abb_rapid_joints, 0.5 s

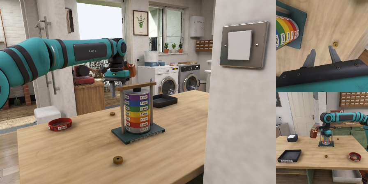R joints -9 31 56 0 93 -3, 940 140 126, 0 -1 -100, -21 98 -1, 44. Base. Camera 324 -435 342, 78 58 -23, 59 -81 -2
MoveAbsJ [-9.2,30.6,56.2,-0.4,92.9,-2.7], vmax, fine, tool0;
g_MoveTo 43.7;
Set_base [0.0,0.0,0.0];

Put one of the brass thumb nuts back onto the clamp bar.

MoveAbsJ [-13.3,34.7,57.3,-0.2,87.5,-15.6], vmax, fine, tool0;
